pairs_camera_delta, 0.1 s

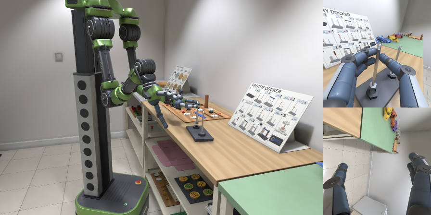R 38 17 908, 60 62 -51, 32 -77 -56, 126, tips 0 -75 146, 12 74 147, -12 74 147. L 198 -10 1286, 80 17 -57, -59 21 -78, 4, tips 0 12 146, 12 -8 147, -12 -10 147. Base. Camera 482, 1 -96 -26

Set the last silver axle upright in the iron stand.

R: rotation rx=+0.0 ry=+0.0 rz=-0.1 index index_x=+0 index_y=+0 index_z=+0 middle middle_x=+0 middle_y=+0 middle_z=+0 | L: position x=+0 y=+2 z=+1 rotation rx=-0.2 ry=-0.3 rz=+0.1 grip=-4 thumb thumb_x=+0 thumb_y=-7 thumb_z=-3 index index_x=+0 index_y=+7 index_z=-3 middle middle_x=+0 middle_y=+5 middle_z=-2 | base forward=+0 left=+0 turn_left=+0.0
